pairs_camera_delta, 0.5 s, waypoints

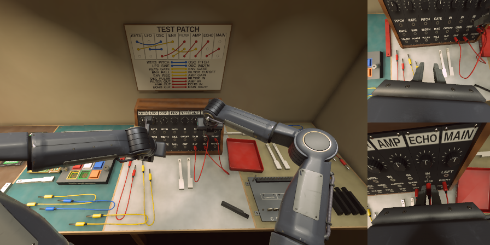R 115 50 824, 0 43 90, 100 -1 1, 12. L -109 116 661, 8 28 96, 99 11 -12, 24. Base. Head 0 42. Camera 745, 0 -74 -67

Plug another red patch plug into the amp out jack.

R: position x=+0 y=-1 z=+6 rotation rx=+0.4 ry=+0.0 rz=+0.0 grip=-12 | L: position x=+0 y=+0 z=+0 | base forward=+0 left=+0 turn_left=+0.0 | head pan=-0.1 tilt=+0.0
